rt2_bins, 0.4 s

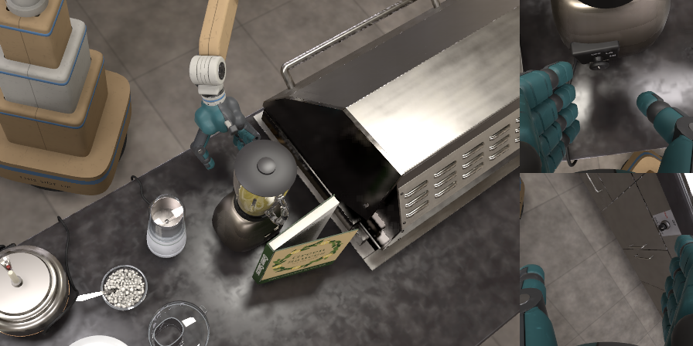R 653 -257 198, 23 40 -89, 93 18 33, 156, tips 0 -96 181, 43 93 184, 14 93 184, -14 93 184, -43 93 184. L 440 699 116, 35 32 -88, 60 -80 -5, 78, tips 0 53 180, 43 -50 184, 14 -50 184, -14 -50 184, -43 -50 184. Camera 1264 707 1739, -44 5 -90, -16 98 13

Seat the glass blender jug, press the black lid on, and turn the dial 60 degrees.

0 128 128 128 128 128 128 0 128 128 128 128 128 128 128 128 128 128 128 128 128 128 128 127 125 112 125 122 123 124 128 128 128 128 128 128 128 128 128 128 128 128 128 128 128
